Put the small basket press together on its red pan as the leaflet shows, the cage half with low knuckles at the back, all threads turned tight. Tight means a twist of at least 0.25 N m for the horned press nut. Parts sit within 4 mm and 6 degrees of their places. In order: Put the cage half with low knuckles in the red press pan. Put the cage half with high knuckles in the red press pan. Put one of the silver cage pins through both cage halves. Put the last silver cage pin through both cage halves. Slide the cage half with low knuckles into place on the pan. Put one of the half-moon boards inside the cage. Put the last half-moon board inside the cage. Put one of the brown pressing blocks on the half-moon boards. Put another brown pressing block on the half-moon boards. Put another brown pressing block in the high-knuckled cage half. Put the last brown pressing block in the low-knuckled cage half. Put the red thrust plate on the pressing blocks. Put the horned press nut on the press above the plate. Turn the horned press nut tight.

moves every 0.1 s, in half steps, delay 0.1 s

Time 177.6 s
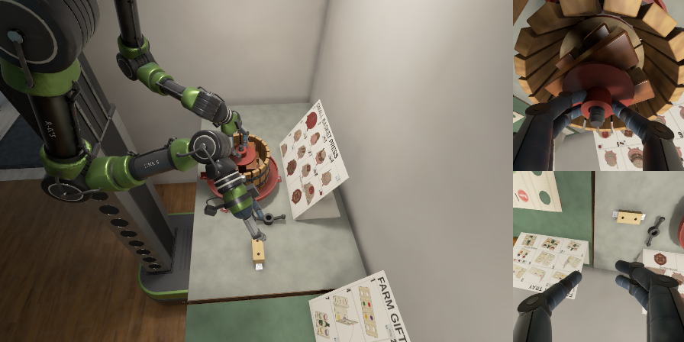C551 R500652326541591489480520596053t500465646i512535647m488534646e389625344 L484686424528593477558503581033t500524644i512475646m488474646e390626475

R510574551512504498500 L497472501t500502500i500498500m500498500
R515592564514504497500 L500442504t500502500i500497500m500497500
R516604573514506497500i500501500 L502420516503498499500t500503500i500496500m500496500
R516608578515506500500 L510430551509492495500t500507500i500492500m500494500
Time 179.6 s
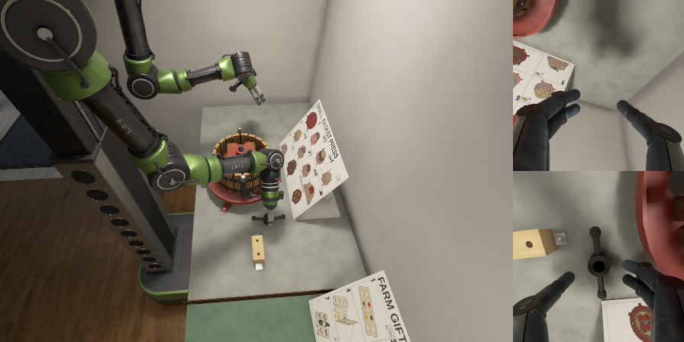C551 R511720374501600499495501600068t500457646i512542647m488542646e440629355 L501676495539591516460501592052t500535646i512466647m488466646e401630453

hold
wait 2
R499498497
hold
hold
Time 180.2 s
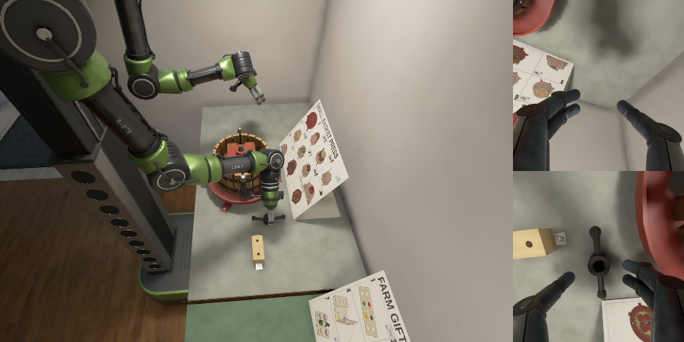C551 R511720374501600500495500600068t500457646i512542647m488542646e440629355 L501676495539591516460501592052t500535646i512466647m488466646e401630454

hold
R499508497t500504500i500496500m500496500
R499520497t500505500i500495500m500495500
R499536497501500503500i500495500
R500546500t500505500i500495500m500495500
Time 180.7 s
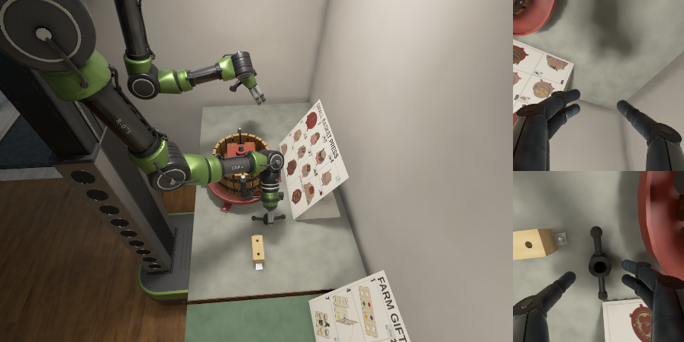C551 R511722374501600500495500600061t500461646i512539647m488539646e442628356 L501676495539591516460501592052t500535646i512466647m488466646e401630454

R498542499t500505500i500495500m500495500
R498532499t500505500i500495500m500495500
R498518499t500505500i500495500m500495500
Rt500505500i500495500m500495500
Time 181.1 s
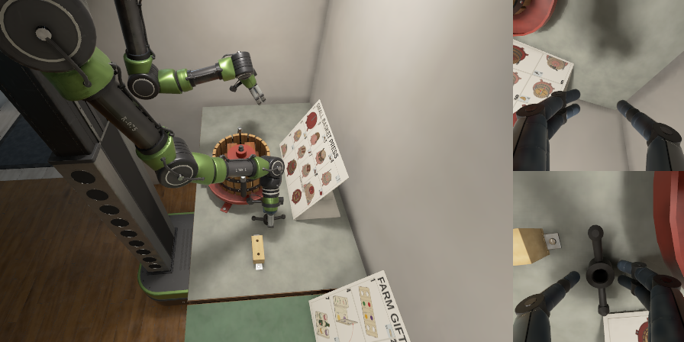C551 R511730374499600500495500600051t500466646i512534647m488534646e446627358 L501676495539591516460501592052t500535646i512466647m488466646e401630454

Rt500505500i500495500m500495500
Rt500505500i500495500m500495500
Rt500506500i500495500m500495500
Rt500506500i500495500m500495500
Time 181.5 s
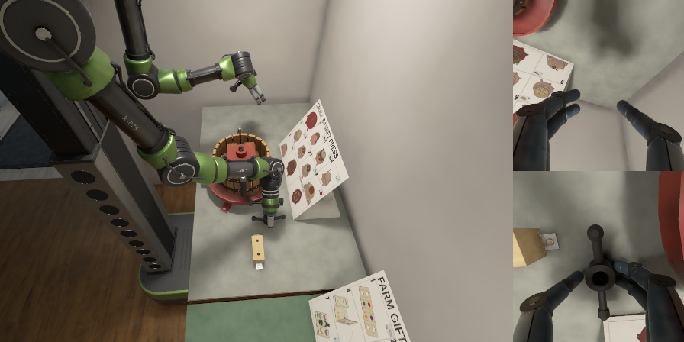C551 R511730374499600500495500600040t500471646i512528647m488528646e446627358 L501676495539591516460501592052t500535646i512466647m488466646e401630453

Rt500506500i500495500m500496500
Rt500501500i500499500m500499500
Rt500513495i500490497m500490497
Rt500526489i500480493m500481494
Rt500534482i500472489m500473490
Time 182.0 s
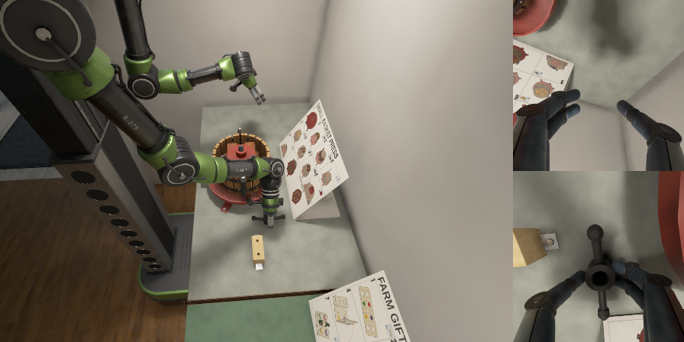C551 R511730374499600500495500600032t500476645i512526647m488526646e446627358 L501676495539591516460501592052t500535646i512466647m488466646e401630454

R498496499
R498484499t500532484i500472489m500473490
R498468499t500531485i500471489
R500436500t500530485m500472489
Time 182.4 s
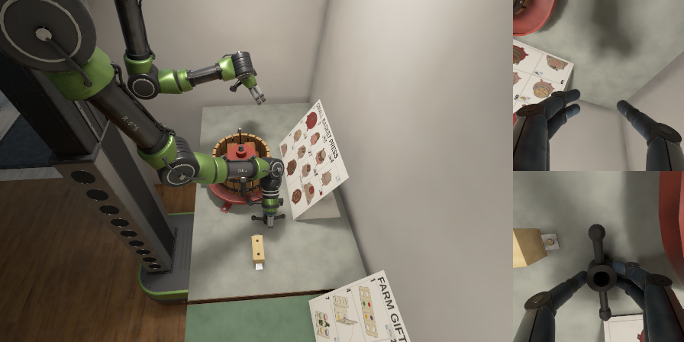C551 R511729374499600500495500600030t500478644i512526647m488526646e445628357 L501676495539591516460501592052t500535646i512466647m488466646e401630454

R498406499
R497382501
R499370502500498500500
R502366505500494500500
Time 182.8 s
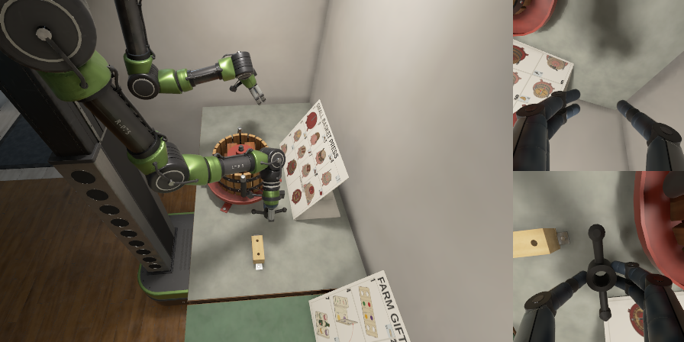C551 R511710374500600500494500600030t500478644i512526647m488525646e437630353 L501676495539591516460501592052t500535646i512466647m488466646e401630453

R506364511501488498500
R513368520499480497500
R522374532500468496500
R530394549500452496500
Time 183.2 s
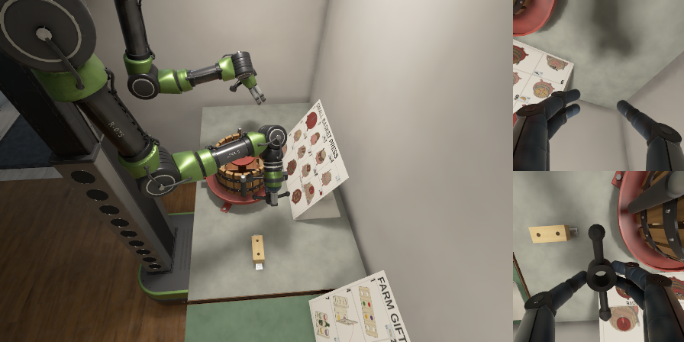C551 R514687377501600500483500599030t500478644i512526647m488525646e434630352 L501676495539591516460501592052t500535646i512466647m488466646e401630454

R540418561500438494500
R543450569499430493500
R541472570497428490500
R532486567497428490500
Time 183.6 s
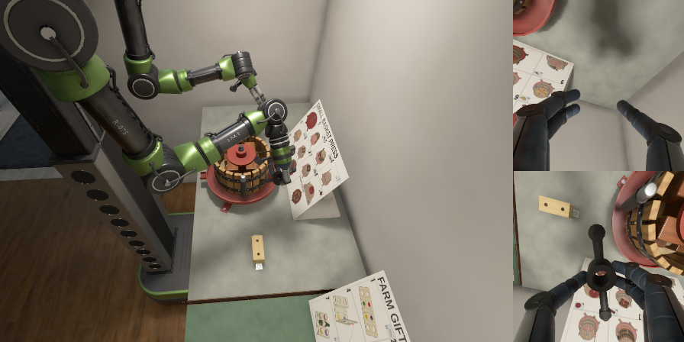C551 R520676387504600501451502587030t500478644i512526647m488525646e437629356 L501676495539591516460501592052t500535646i512466647m488466646e401630454

R523488561498426488500
R508490555498426488500
R496490548496426488500
R479490541496428488500
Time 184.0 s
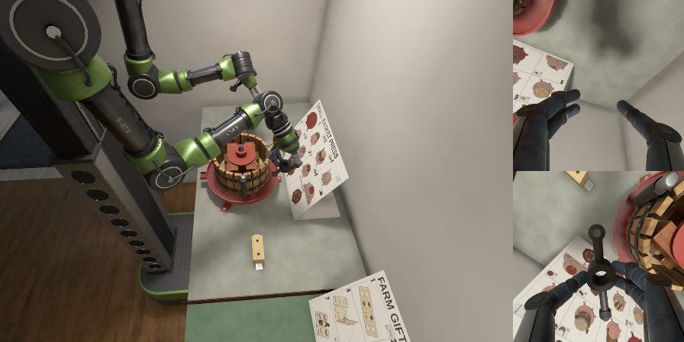C551 R524674398510600501418507557030t500478644i512526647m488525646e435630355 L501676495539591516460501592052t500535646i512466647m488466646e401630453

R466490536496428488500
R450490534494428487500
R440488532494426489500
R425488537492426493500
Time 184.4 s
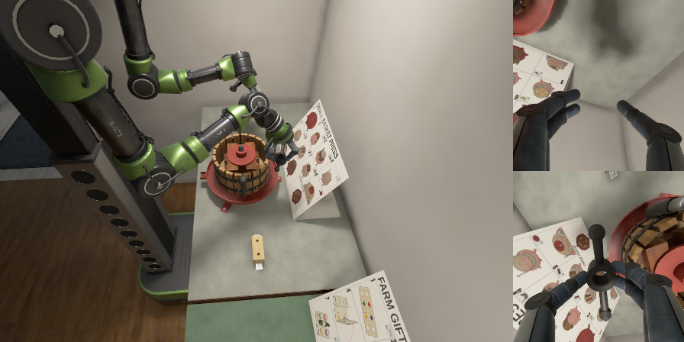C551 R519673405516599503402515516030t500478644i512526647m488525646e426631349 L501676495539591516460501592052t500535646i512466647m488466646e401630453

R414488543492428499500
R400488550489432506500
R391488557488436514500
R390490559487444521500
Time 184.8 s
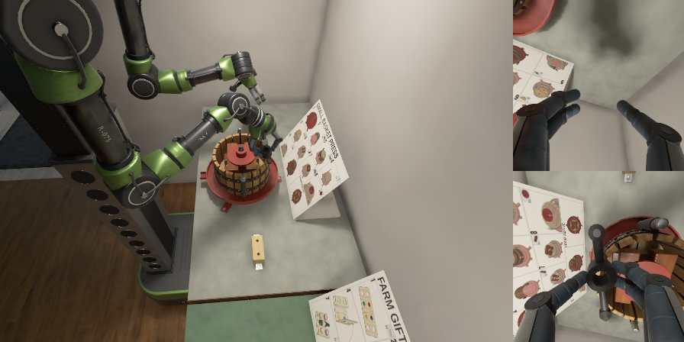C551 R501671415513599503406513468030t500478644i512526647m488525646e421631343 L501676495539591516460501592052t500535646i512466647m488466646e401630454

R400494557491452522500t500530486i500471488
R425500543494466519500
R449506525497478514500
R472508510
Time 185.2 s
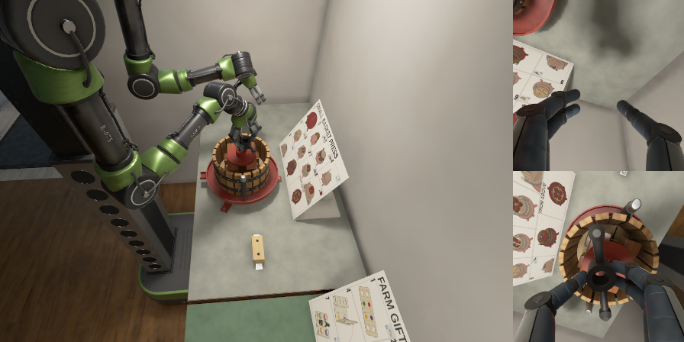C551 R488671423503600500415502447030t500478644i512526647m488525646e422631344 L501676496539591516460501592052t500535646i512466647m488466646e402630454

R485504505
R493500501499498502500
hold
R498498499
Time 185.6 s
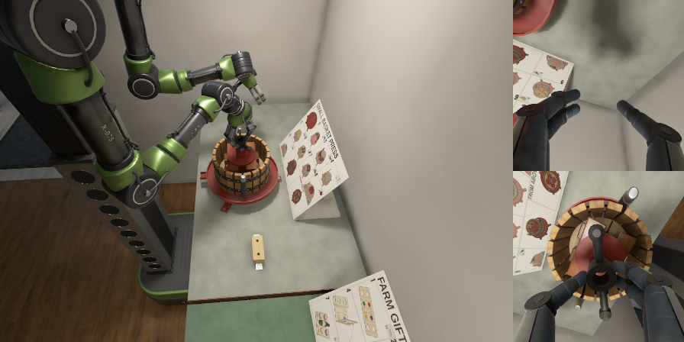C551 R485672424500600499417500444030t500478644i512526647m488525646e422631344 L501676495539591516460501592052t500535646i512466647m488466646e402630454

hold
hold
R499498497
R498500499499500502500
R500506500496500505500
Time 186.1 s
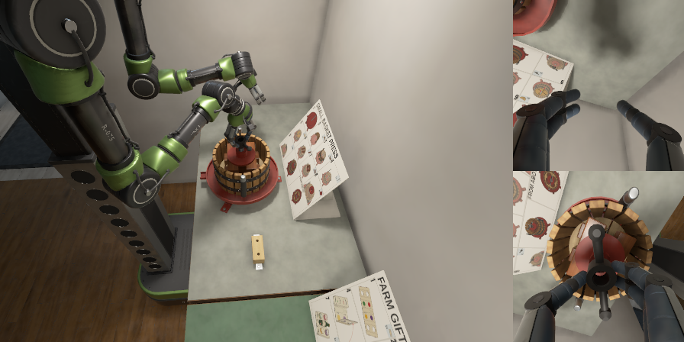C551 R485672424500600499417499444030t500478644i512526647m488525646e422631344 L501676495539591516460501592052t500535646i512466647m488466646e401630454

R500508500495500507500
R500512500
R500510500
R498508499
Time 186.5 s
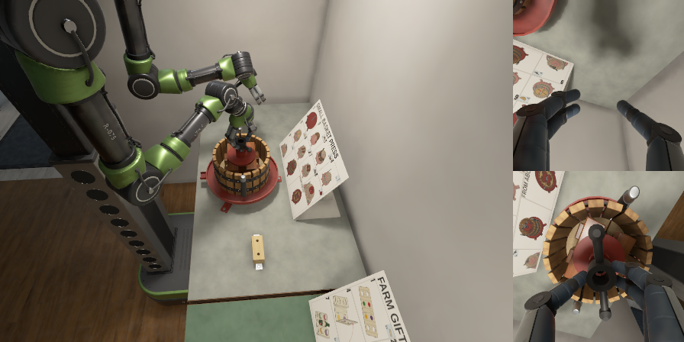C551 R485675424497600497417496444030t500478644i512525647m488526646e423631346 L501676496539591516460501592052t500535646i512466647m488466646e402630454

R499506497498504499500t500531484i500472489m500473490
R499502497498516499500
R500502496500532500500
R500502496500552500500
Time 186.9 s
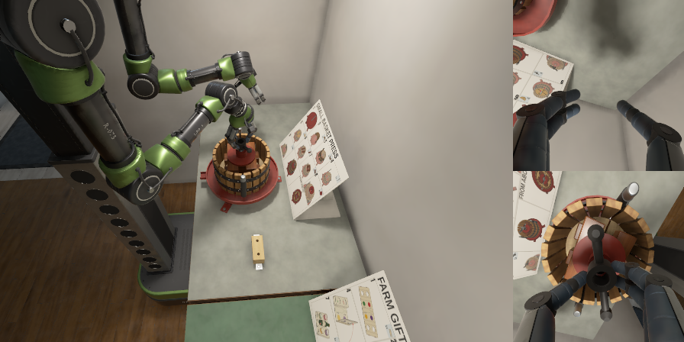C551 R485675424496600497411496454030t500478644i512526647m488526646e423631347 L501676495539591516460501592052t500535646i512466647m488466646e401630454

R500502496500566500500
R500502496498574499500
R498502495499576497500
R498502495501578498500
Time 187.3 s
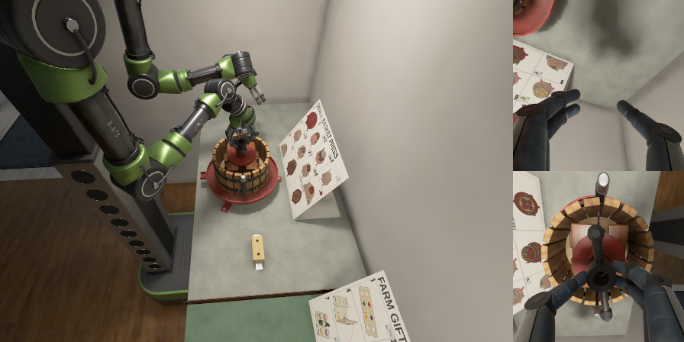C551 R486675424496600499401495490030t500479644i512526647m488526646e425631350 L501676496539591516460501592052t500535646i512466647m488466646e402630454

R498502495500578500500
R498502495500578500500
R498500495498576499500
R498500495498568499500
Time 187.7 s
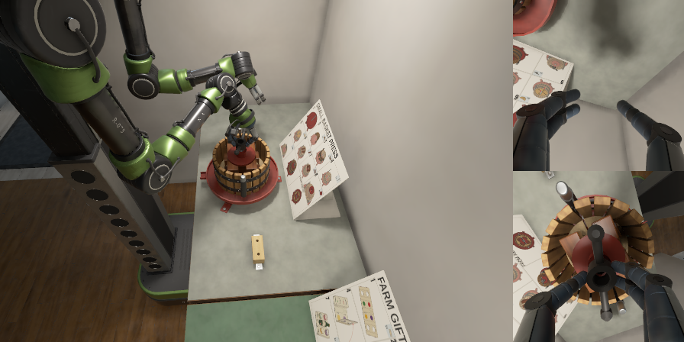C551 R485675423496600501409496542030t500479644i512526647m488526646e428630355 L501676496539591516460501592052t500535646i512466647m488466646e402630454

R497500497498554499500
R499496497500534500500
R499490497
hold
